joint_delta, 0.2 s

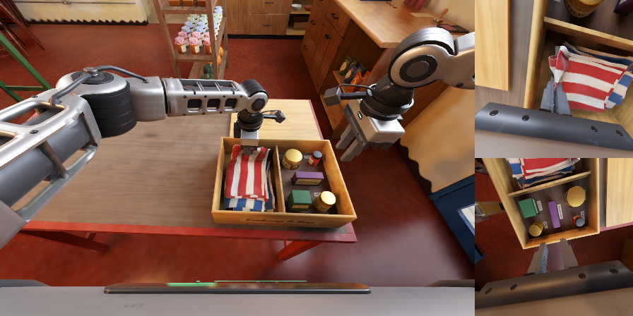R joints 115 62 -122 122 95 -76 -32, 369 -254 1012, 0 0 -100, 100 -4 0, 27. L joints 78 2 -101 66 84 -75 -26, 472 -34 880, 0 0 -100, -100 4 0, 4. Torso joints 476. Base. Head 0 54. Camera 113 0 1339, 58 0 -81, 0 -100 0

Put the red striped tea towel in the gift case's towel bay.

L501499501496500499498497 B500500500 E500499
